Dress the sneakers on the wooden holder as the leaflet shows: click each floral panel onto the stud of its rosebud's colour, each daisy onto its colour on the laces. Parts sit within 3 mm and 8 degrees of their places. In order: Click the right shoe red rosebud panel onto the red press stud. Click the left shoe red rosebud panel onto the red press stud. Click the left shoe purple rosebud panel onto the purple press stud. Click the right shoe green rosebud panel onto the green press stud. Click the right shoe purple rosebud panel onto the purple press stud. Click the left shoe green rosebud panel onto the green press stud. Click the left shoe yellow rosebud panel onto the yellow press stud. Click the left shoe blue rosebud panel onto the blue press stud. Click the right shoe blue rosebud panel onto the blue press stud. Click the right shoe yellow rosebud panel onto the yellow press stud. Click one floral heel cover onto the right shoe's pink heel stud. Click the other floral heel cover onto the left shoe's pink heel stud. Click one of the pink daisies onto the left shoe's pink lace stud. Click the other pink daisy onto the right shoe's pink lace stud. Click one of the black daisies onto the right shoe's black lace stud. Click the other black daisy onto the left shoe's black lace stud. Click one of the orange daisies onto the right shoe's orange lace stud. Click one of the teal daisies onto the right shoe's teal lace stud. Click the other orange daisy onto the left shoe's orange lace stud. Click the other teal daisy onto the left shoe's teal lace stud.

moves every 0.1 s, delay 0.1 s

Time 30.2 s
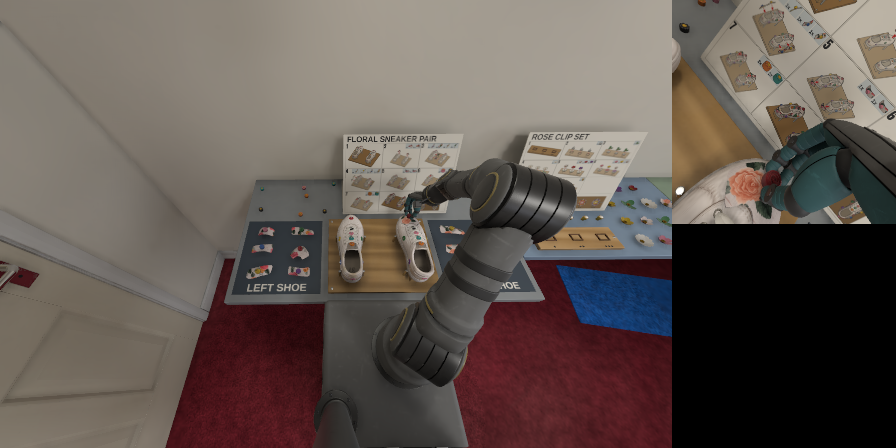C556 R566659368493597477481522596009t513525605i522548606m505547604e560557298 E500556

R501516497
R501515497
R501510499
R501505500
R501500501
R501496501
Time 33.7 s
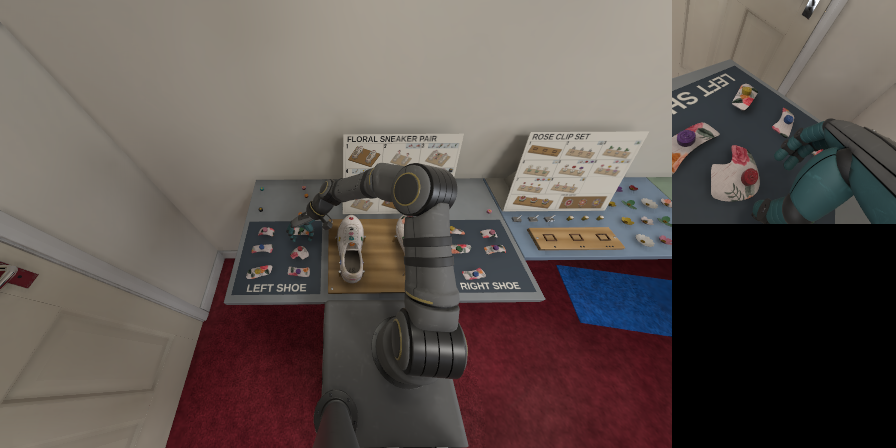C556 R471670349499597477400500506042t512512604i520567605m505567605e539575318 E500556

hold
hold
R498504496t500504500i500497500m500498500
R495510492500501500500t500506500i500495500m500496500
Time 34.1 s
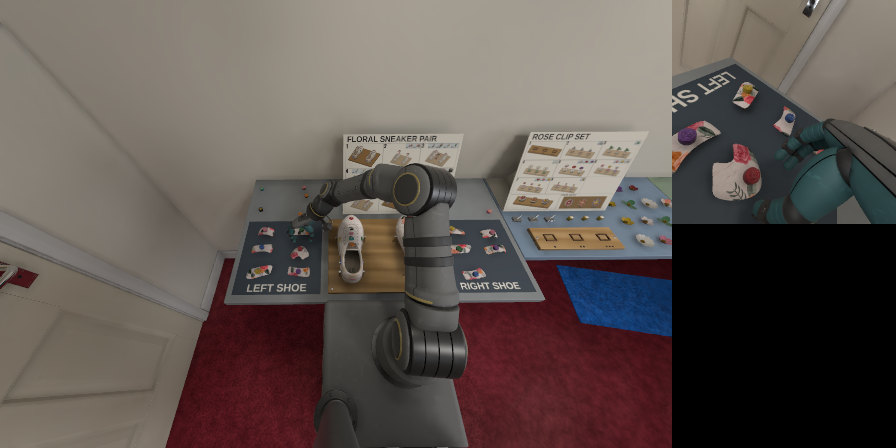C556 R471671349499597477400500506041t512512604i520566605m505567605e539575318 E500556

R493516489t500506500
R493518490t500505500i500495500m500496500
R496517492t500504500i500495500m500496500
R498513494t500504500i500495500m500496500
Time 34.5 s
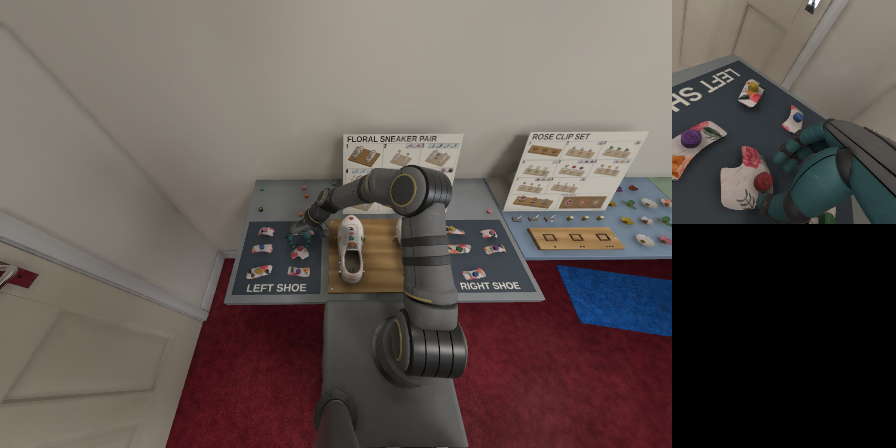C556 R469676346499597477400500507030t513519604i520560605m505562605e538578320 E500556

R500508497t500504500i500495500m500496500
Rt500504500i500495500m500496500
Rt500504500i500495500m500496500
Rt500504500i500495500m500496500
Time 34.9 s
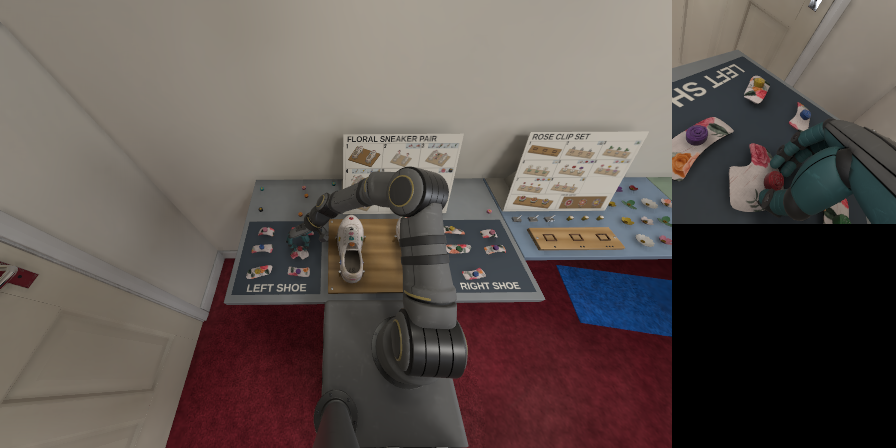C556 R469679345499597477400500507020t513523605i520554605m505557605e538579320 E500556

Rt500504500i500495500m500496500
Rt500504500i500495500m500496500
Rt500501500m500496500
Rt500499500i499500500m500496501
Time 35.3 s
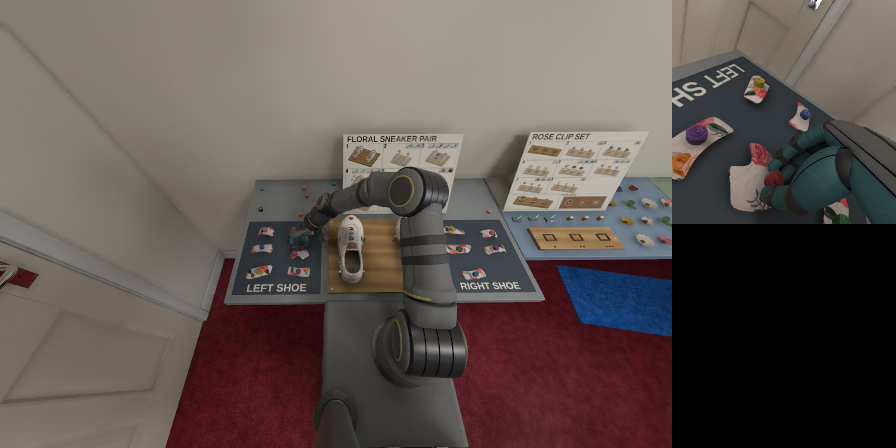C556 R469678345499597477400500507013t513525605i521550606m505553605e538579320 E500556

Rm500498500
Rt501508498i499496499m500499499
Rt501513496i499493498m500498498
R501498501
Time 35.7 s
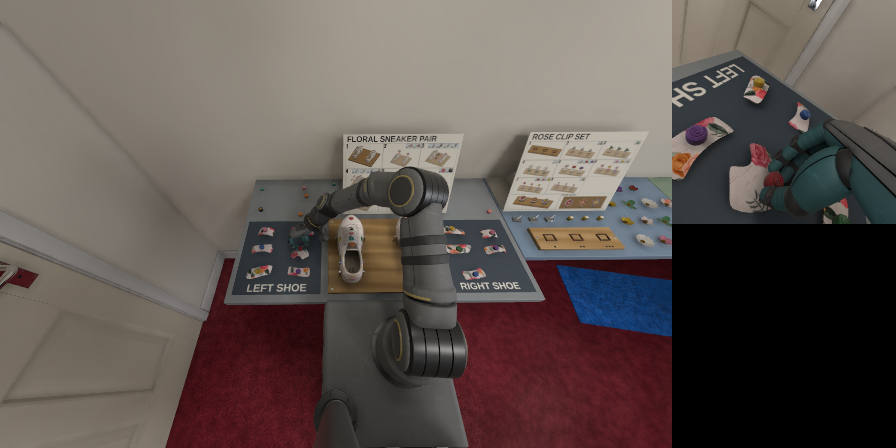C556 R469678345499597477400500507012t513526604i520550606m505552605e538579320 E500556

R502487503t501511497m500497498
R505472506m500496498
R514455511
R526445517500499501500
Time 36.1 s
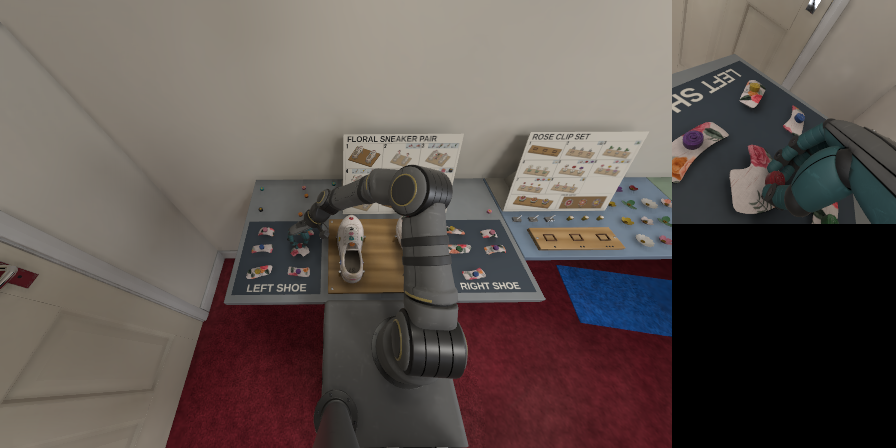C556 R470671347499597477400500507011t512527604i520549606m505552605e540574318 E500556

R543445523500497500500
R557451528500496500500t502512496i499493497m500495498
R568460532500496500500t502513496i499492497m500494498
R573467535500496500500
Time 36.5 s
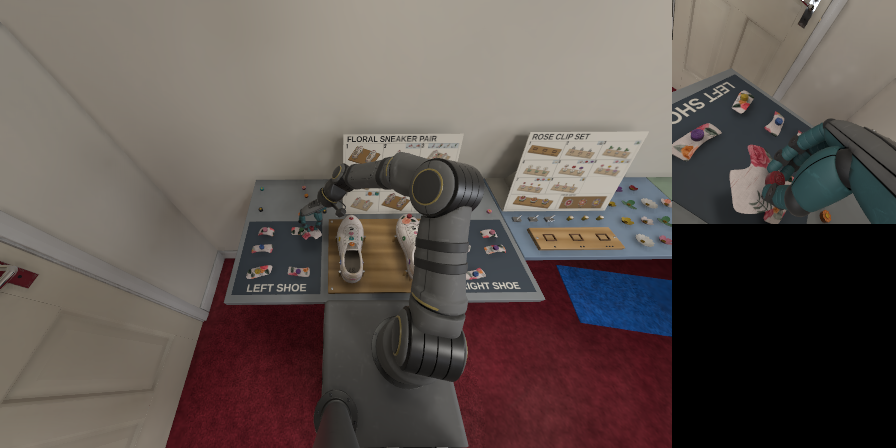C556 R486654355499598478400500504010t512527604i521549605m506552605e547566311 E500556

R575474536i498493498
R573480535500497500500
R557492527
R539505517
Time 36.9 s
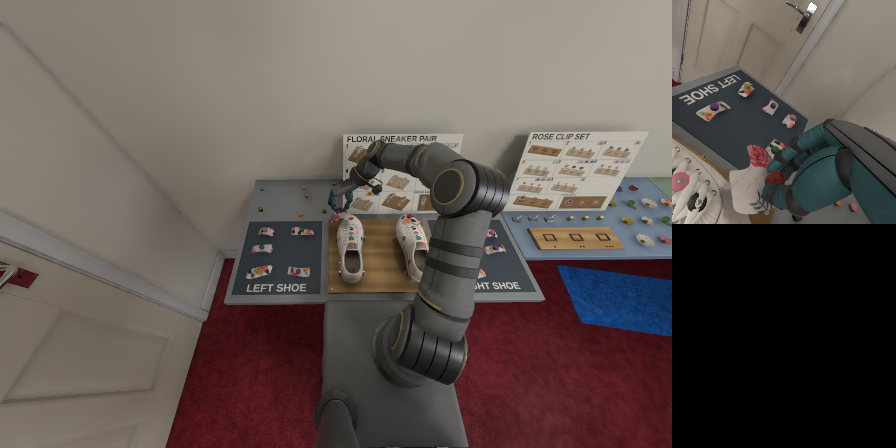C556 R510646367499598478400499500010t512527604i520549606m506552605e555568311 E500556

R519517507
R509521502t502509498i499495498m499496498
R503517500
hold
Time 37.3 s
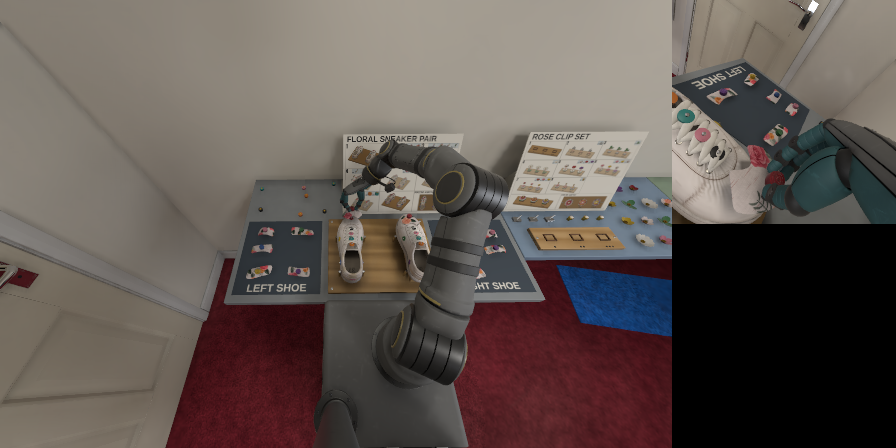C556 R515652368499597478400499500011t513527604i520549605m505552604e557572314 E500556

hold
hold
hold
R499504497499502498500
R498509494498503497500
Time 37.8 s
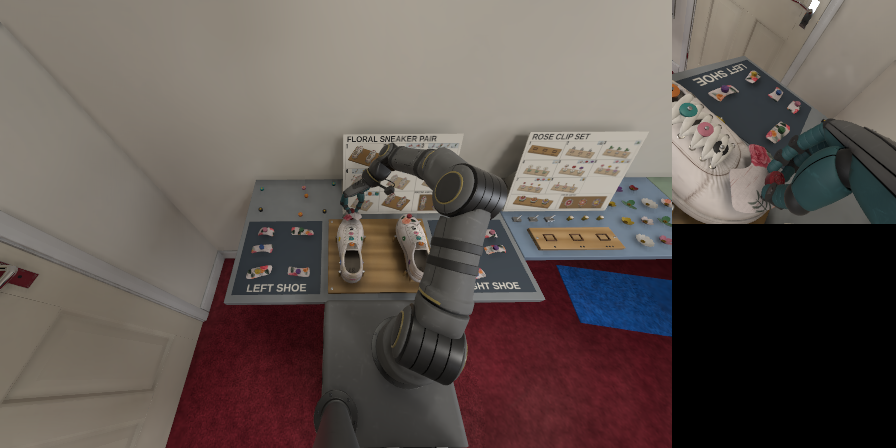C556 R515653368500597478400500501011t513527605i520549605m505551604e557572314 E500556

R498512493498503498500
R499511495
R500509497
R500508498
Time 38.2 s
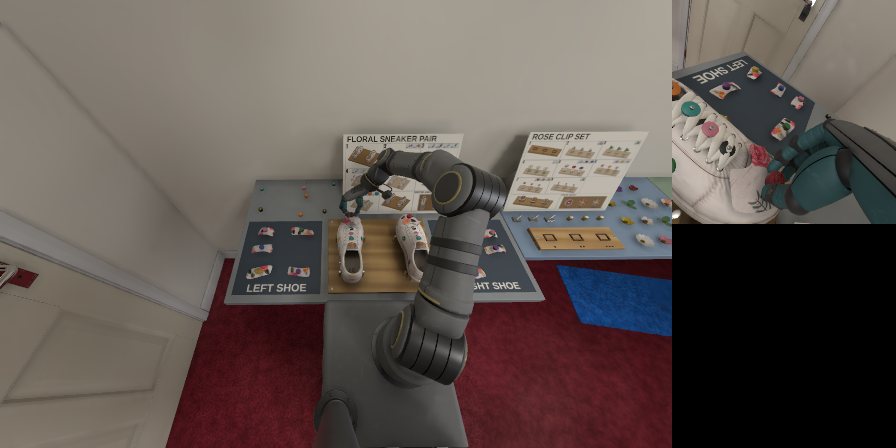C556 R514657366501597476400502503011t513527605i520549605m505551604e556572314 E500556

R500508498
R500507498
R501508498t500510497m500497499
R501509498t501512496i499494498
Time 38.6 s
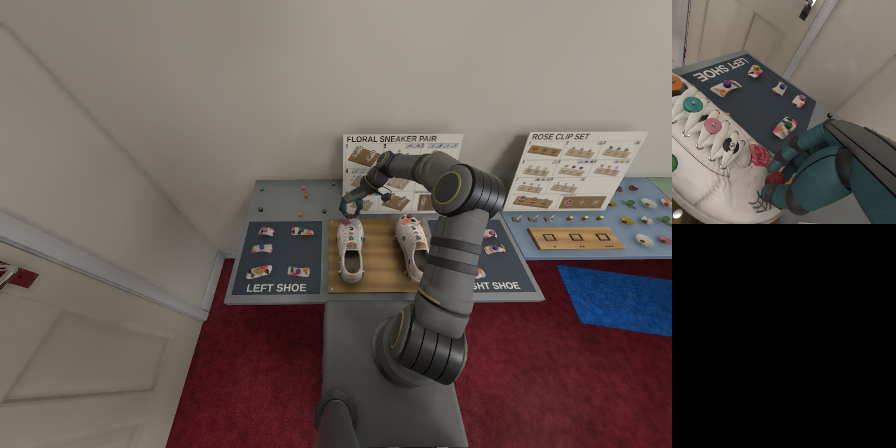C556 R514659366501597476400501503011t513527605i520549605m505551604e557573315 E500556

R501511497t501514496m500496499
R501512497i499493498
Rt501514495
R501511498
R501507498
R501502499
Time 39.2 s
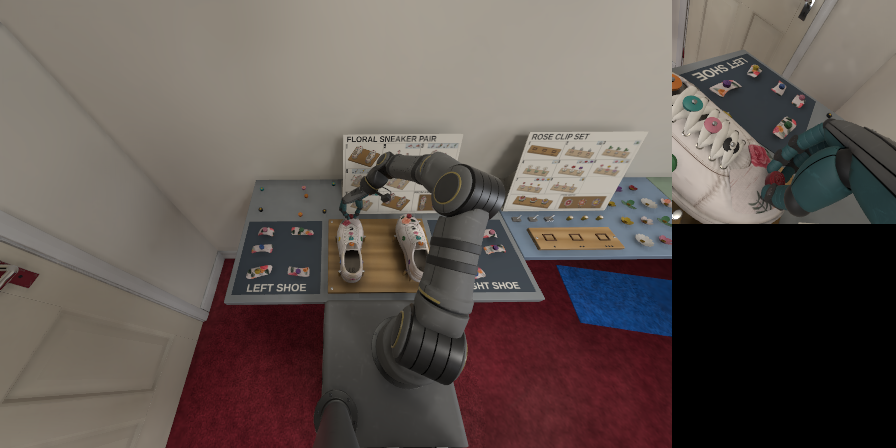C556 R514659366500597476400501504010t513526604i521548605m505550604e557573315 E500556

R501498500
R501495501
R500495501
R500495501t501512497i498494498
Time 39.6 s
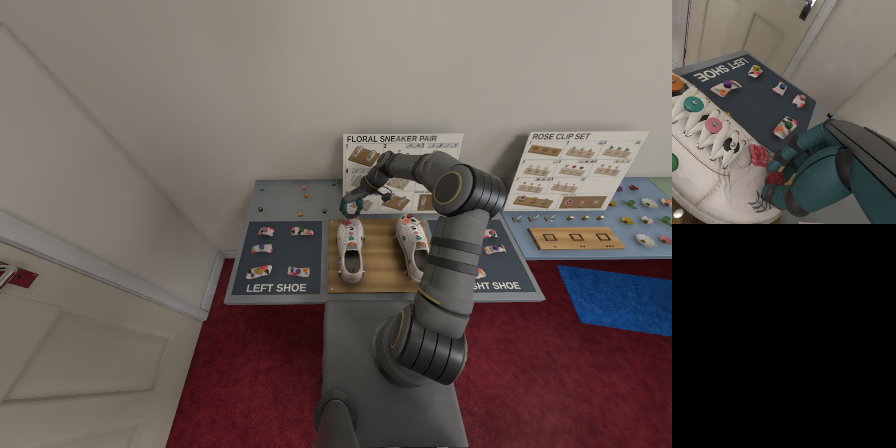C556 R514658366501597476400502503010t513527604i521548605m505551605e557573314 E500556

Ri498493498m500495498
Rt501514496
Ri498492497m500494497
Rt501511497i499494498m500495498
R500496501t500504499i500498499m500498499
R500493501t500499500i500501500m500501500
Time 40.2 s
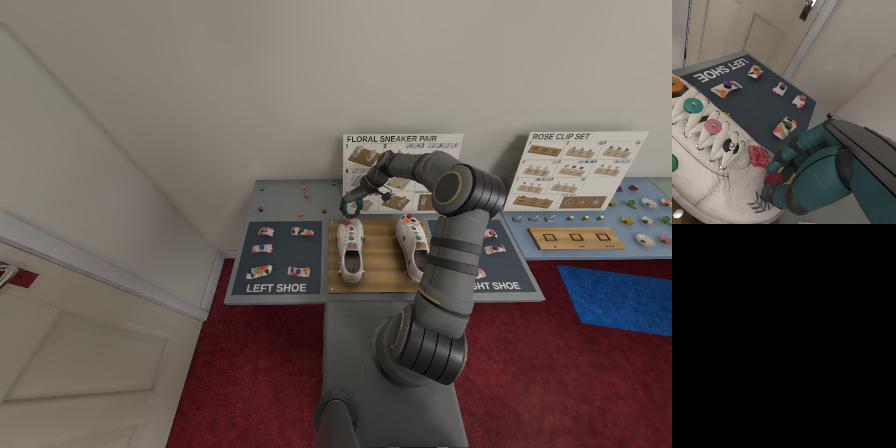C556 R514658366501597476400502503011t513526605i521548606m505551605e557573314 E500556

R499485502500497500500t500499500i500502500m500502500
R498479501501494501500t500498500i499502500m500502500
R492479496501491502500t500497500i500505500m500504500
R485485488502489503500t500492500i500511500m500509500e492490495
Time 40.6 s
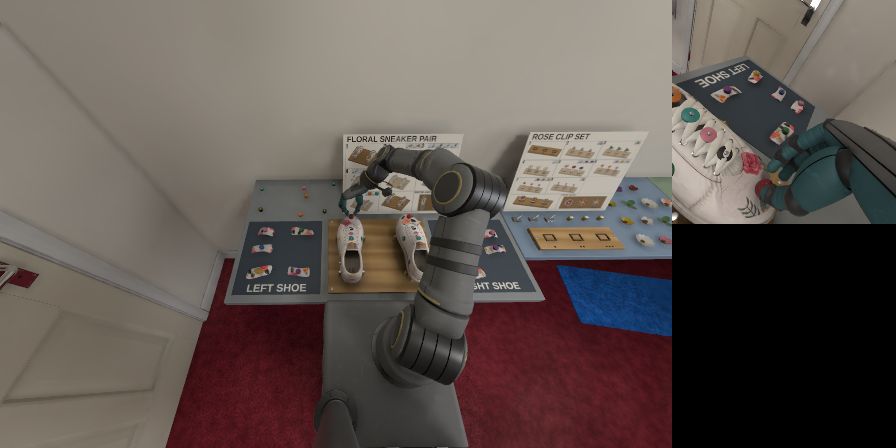C556 R513652366501597477400501498015t513524605i520551606m505554605e556571313 E500556

R471495473504481504500t500488500i500515500m500514501e489490495
R459503459506472506500t500489500i500513500
R449509448507463508500m500506500
R446512445508458509500
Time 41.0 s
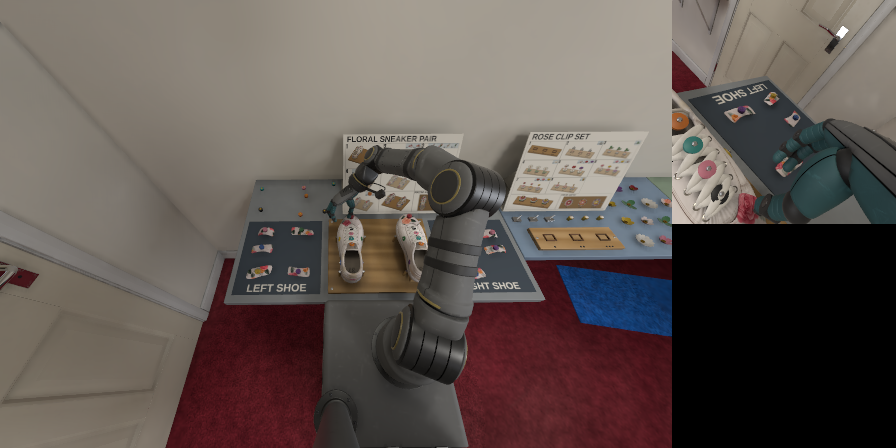C556 R501652355501599483405496470040t513513605i520566606m505566606e552568312 E500556

R445515444508455509500
R445517444508455509500
R445519445508456509500
R448522448507460509500
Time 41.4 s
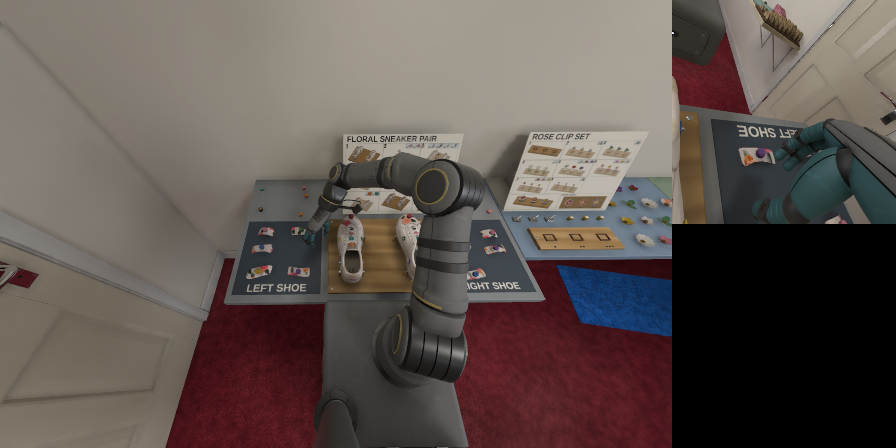C556 R482658337497600493434493426042t513512605i521567606m505566605e544570315 E500556

R458525457506468507500
R470527469504477506500
R483526483503486504500
R491522492502491502500
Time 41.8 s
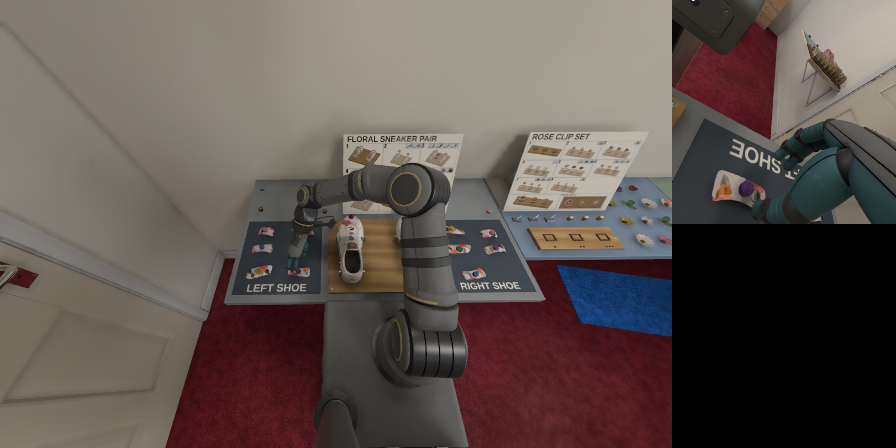C556 R470667325491600497461493408042t513512605i521567606m505566605e536576319 E500556

R497514498501496501500
hold
hold
hold
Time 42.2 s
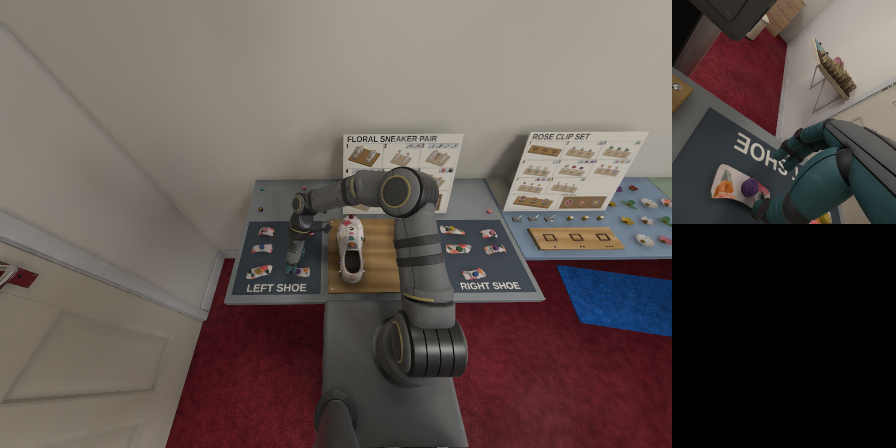C556 R469670324491600497465494407042t513512605i521567606m505566605e534578320 E500556

hold
R501505499t500507500i499494500m500495500
R502512498
R502518497i500494500
R501520498t500506500i500494500m500495500
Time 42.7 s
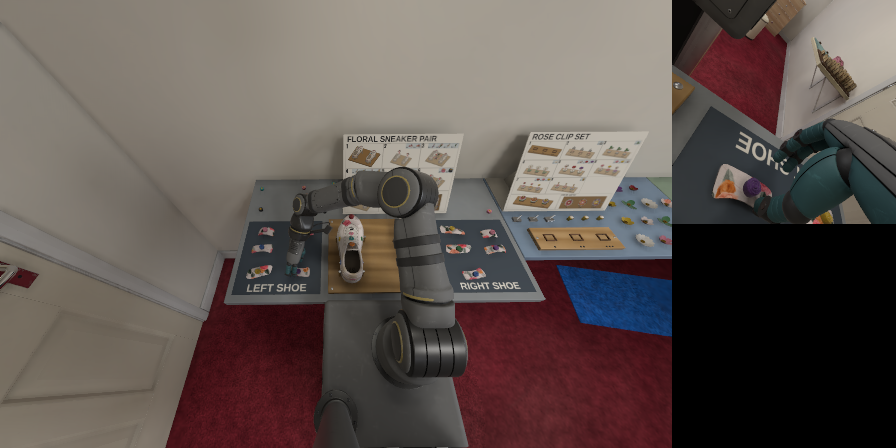C556 R469673324491600497464494407032t513517605i520562606m505562605e534580321 E500556

R501518499t500505500i500494500m500495500
R501515500t500506500i500494500m500495500
Rt500506500i500494500m500495500
R500504500500500501500t500505500i500494500m501495500
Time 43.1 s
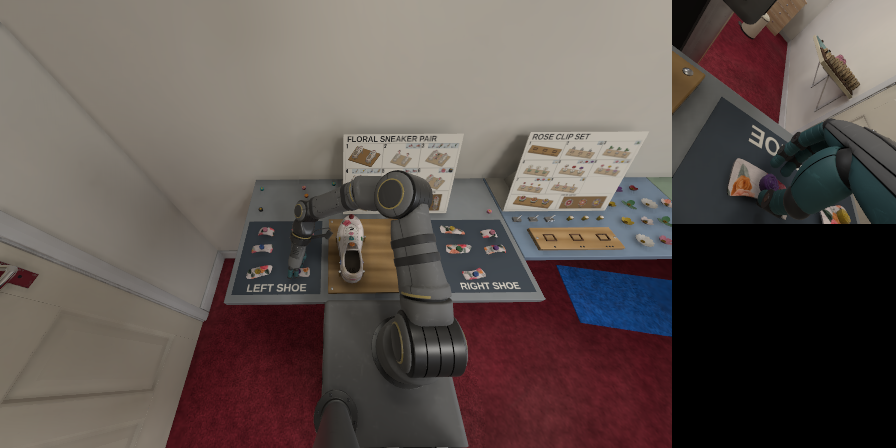C556 R469679323491600497464494407021t513523605i520555606m505557605e533583322 E500556

Rt500506500i500494500m501495500
Rt500506500i500493500m500495500
Rt500503499i500498499m500495500
Rt500507498i499496499m500498499
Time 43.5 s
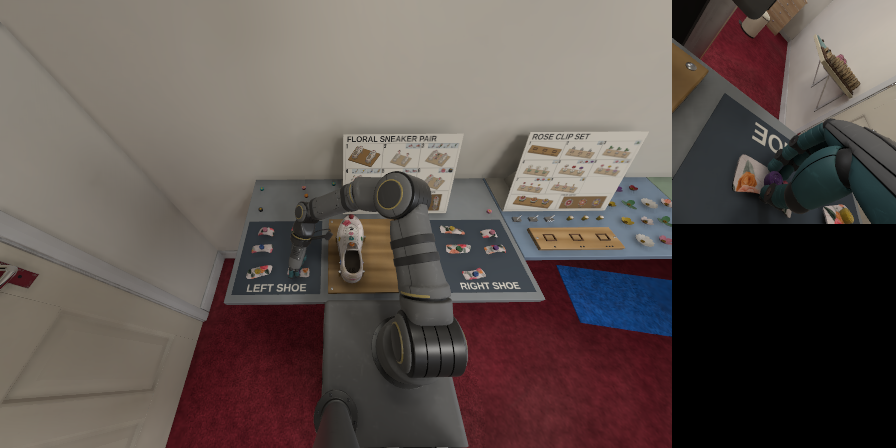C556 R469679323490599497464494407012t513526606i521550606m506552606e533584322 E500556

Rt501512496i499494498m500496498
Rt501517494i498492497m499495497
Rt501516495m499494497
Rt501516495i498491497m499493497
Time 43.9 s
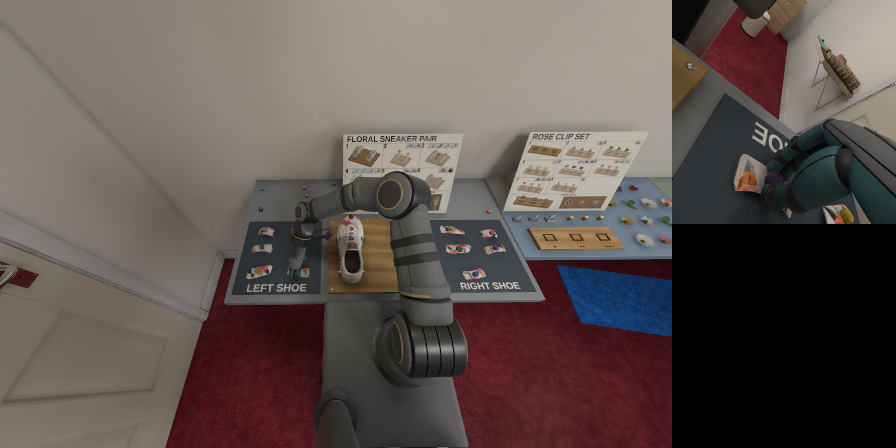C556 R469679323490599497464494407010t513528605i520549606m505552605e533584322 E500556

Rm500493497
R501497500500501499500
R501486500498506497500
R502470499496513493500
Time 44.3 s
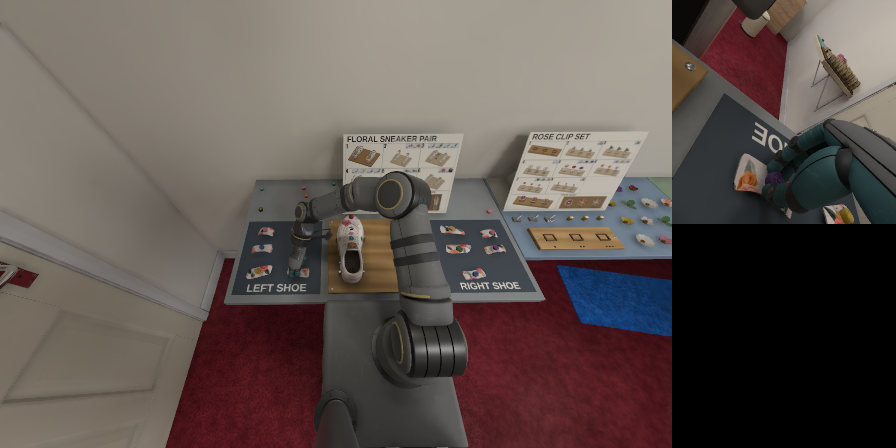C556 R469678323491600497463494407010t513528605i520549606m505552605e533583322 E500556

R504450500492523487500
R506435501488533481500
R508428502484541476500
R510428502482546474500
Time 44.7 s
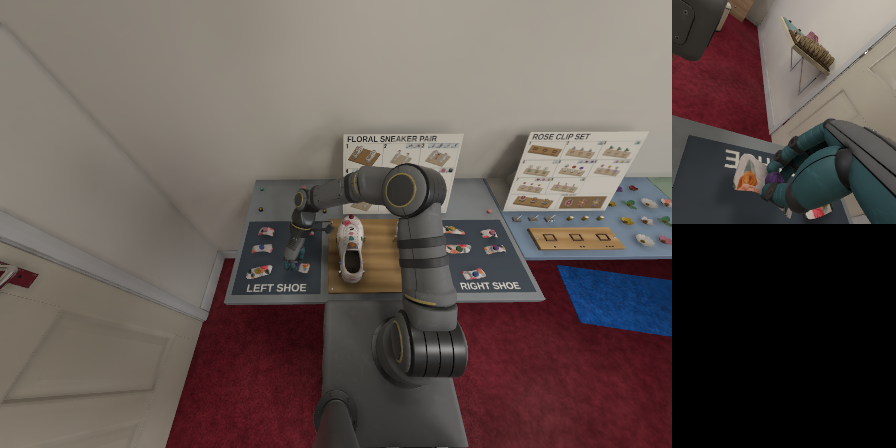C556 R471659323507599486433494426010t513528605i520549606m505552605e536570315 E500556

R512432503480548473500
R515436504479548473500
R519441505477548474500
R524445505476548474500
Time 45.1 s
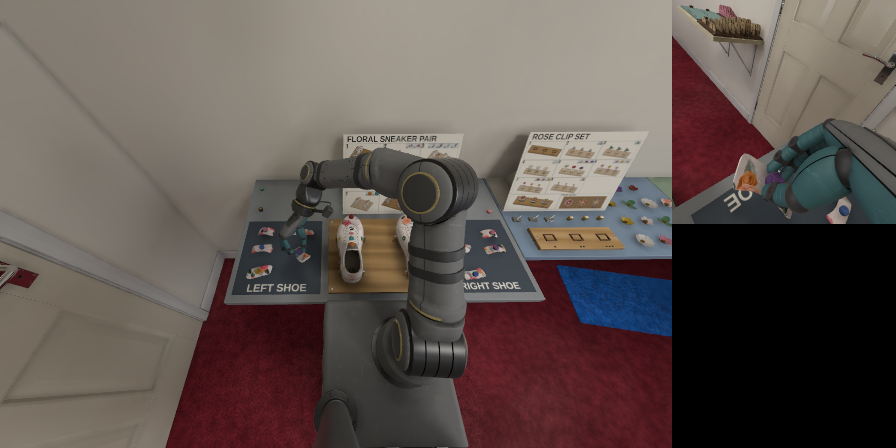C556 R476637323521587455404508472010t513528605i520549606m505552605e538558303 E500556

R529451505475548475500
R534455505475548476500
R541461504474548476500
R546468504473548477500
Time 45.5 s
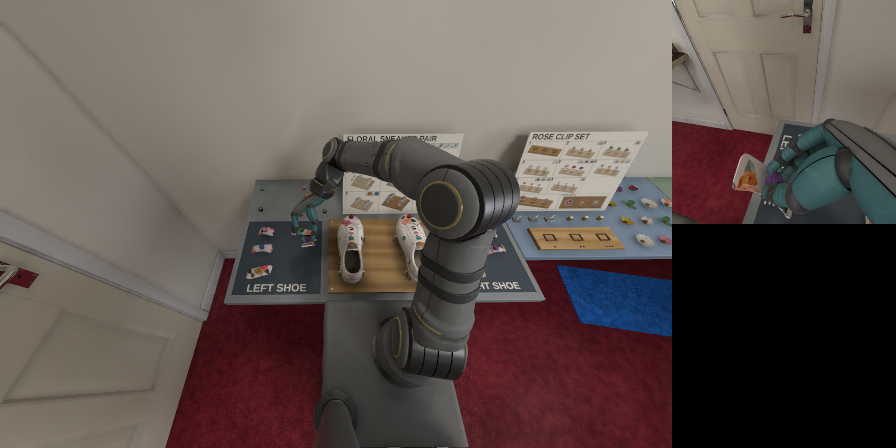C556 R486620323508565424409535521010t513528605i520549606m505551605e541551292 E500556

R552478504472547478500
R556488503472547479500
R558501503471546480500
R558512501470546480500
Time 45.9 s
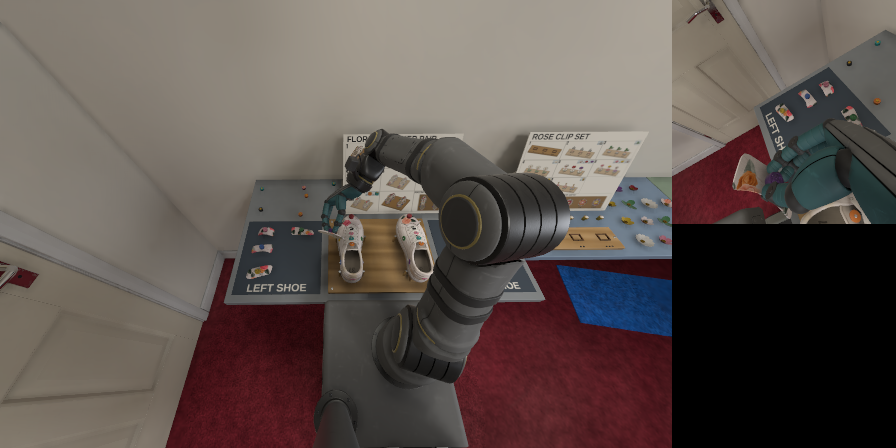C556 R503614324473540412442566547010t513528605i520549606m505551605e543547283 E500556

R555526501469546481500
R551536500468546482500
R544546499468546483500
R538554498468545484500
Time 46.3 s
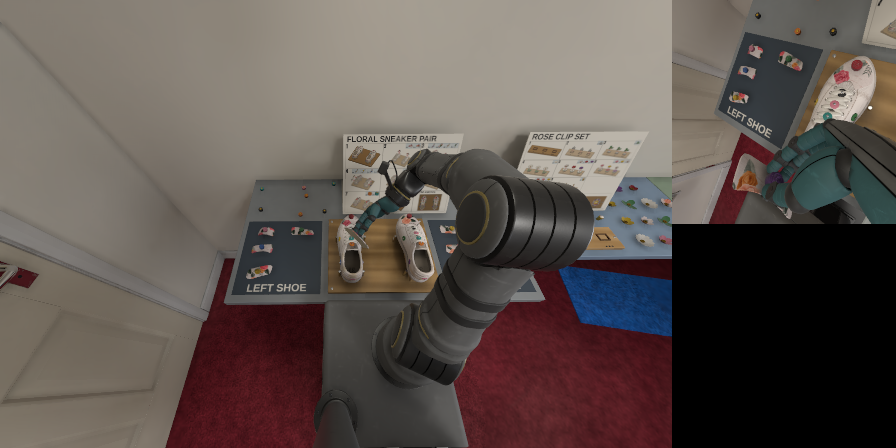C556 R519624325434518427483591538010t513528605i520549606m505551605e547548284 E500556

R531562496467545485500
R525568496467544486500
R518571496469541487500
R513569496472536489500
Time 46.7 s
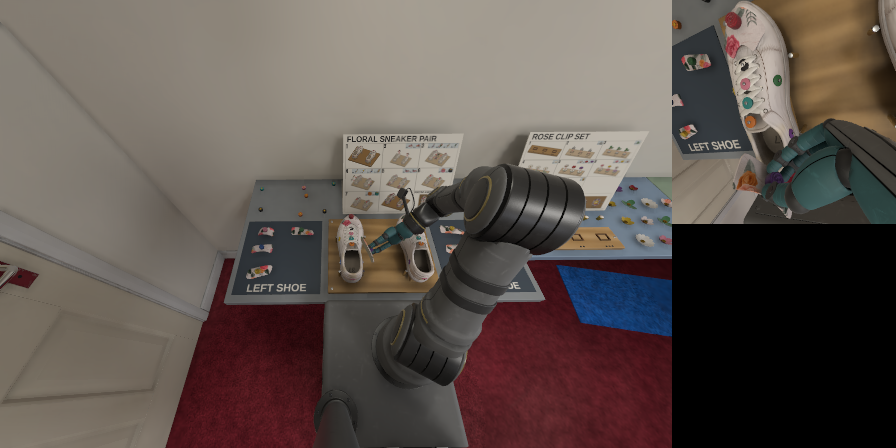C556 R527646325407509464510600501010t513528605i520549606m505551605e554553293 E500556

R508558497479528492500
R504545497485520494500
R502527498492511496500
hold
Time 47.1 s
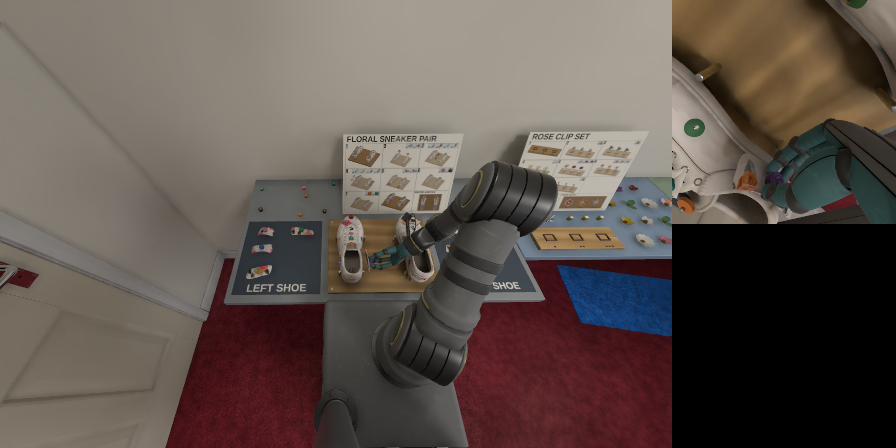C556 R529663324401511489514596476010t513528605i520549606m505551605e559561302 E500556

Rt503516495
hold
hold
hold
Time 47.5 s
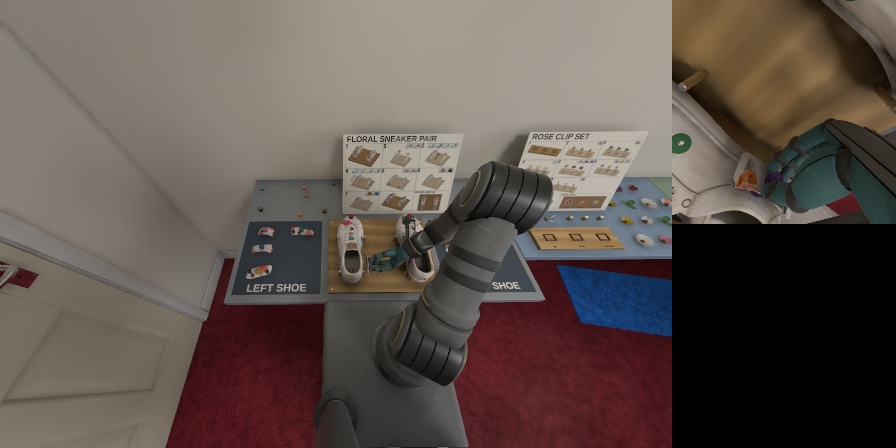C556 R529664324401512490514596476010t514528605i520549606m505551605e559561302 E500556

R498500502505499502500
R496500503509498503500
R494500503509498503500t500511496i498493497m500496498
R493500501
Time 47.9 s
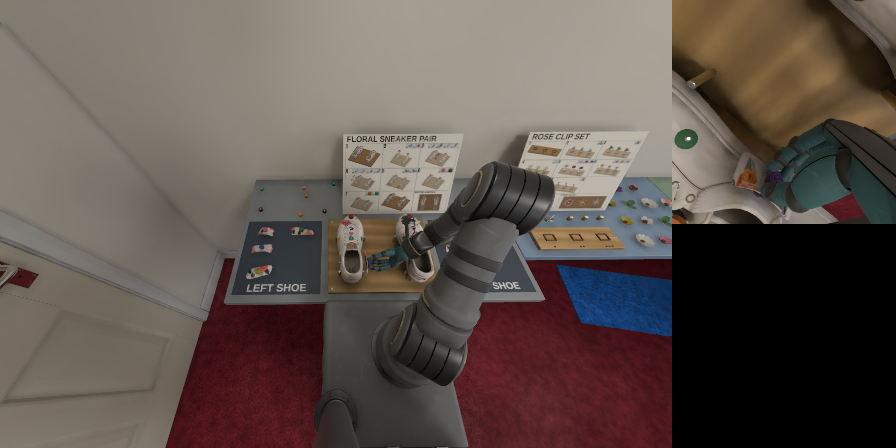C556 R528664325401511489513597482010t514528605i520549606m505551605e560561302 E500556

R491500500
R491500500m500496499
R492500500
R492500500
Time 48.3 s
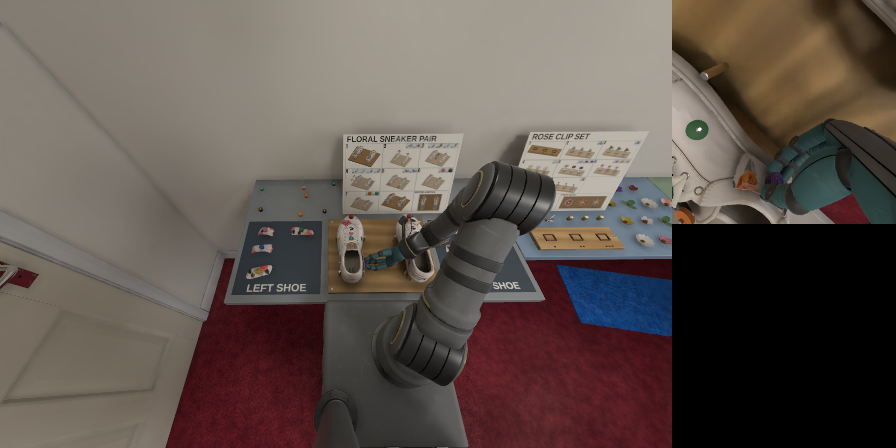C556 R526664325401510489512598485010t513527605i520549605m505551605e559561302 E500556

R491500499t502514496i499493498m500495498
R489500499t502515495i499492497m500494498
R488500499t502516495
R487500499t501516495
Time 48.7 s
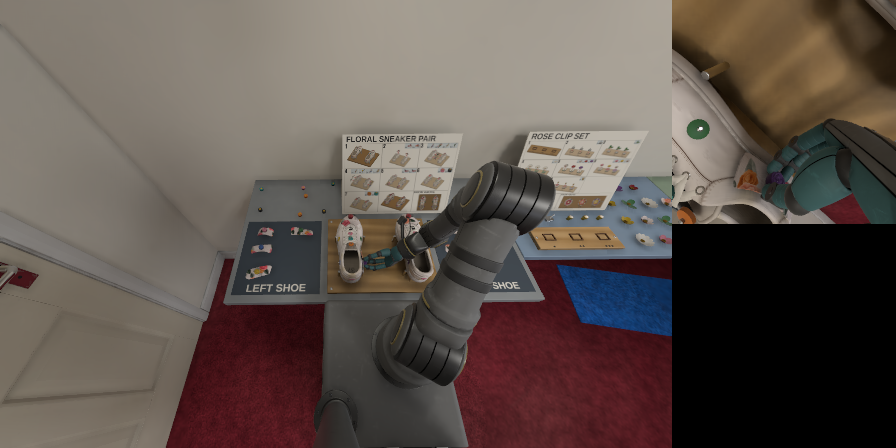C556 R524664325401510489512598485010t513527605i520548605m505551605e558561302 E500556

R487500499
R488500499i498493498
R492500499
R497500499
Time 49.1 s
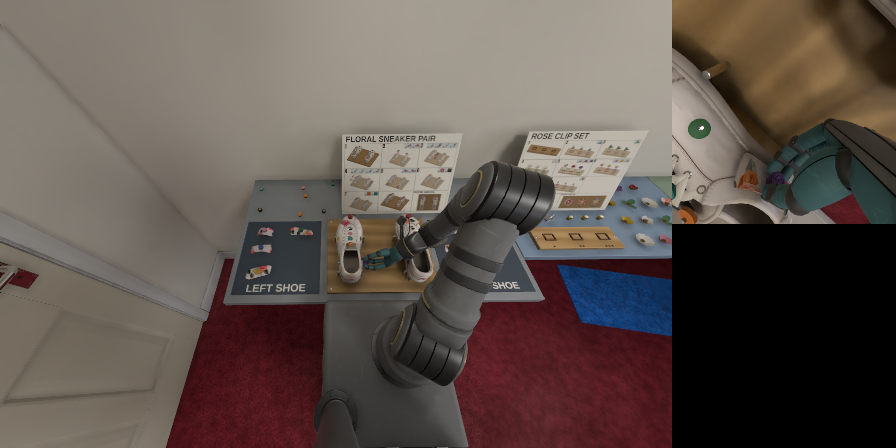C556 R524664325401510489512598485010t512527604i520548605m505551605e558561302 E500556

R501500499
R504500500
R504500500
hold
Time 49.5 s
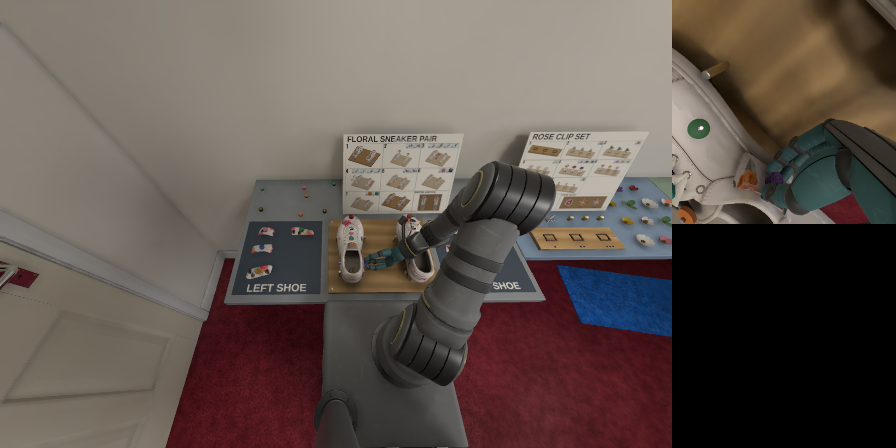C556 R526664325401510489512598485010t513527605i520548606m505551605e560561302 E500556

hold
R504500500t501512497i499494498m500495498
R506499500t500504499i500498499m500498499
R511492501503498500500t500499500i500501500m500501500
R516482502507496501500t500499500i500501500m500501500
R524464505517492502500t500497500i499501500m500501500
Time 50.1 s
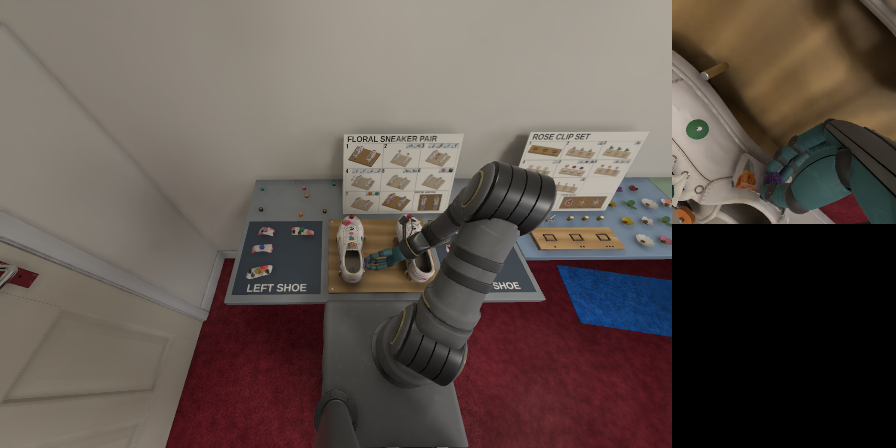C556 R528663325401511488512598486013t513527605i521551606m505554606e560560300 E500556

R530449507526488503500t500496500i499501500m500499499
R540441509536483502500t500493499i499509499m500506499
R548441511542480500500t500489499i500514499m500512499
R556449513546477498500t500488500i500514500m500512500
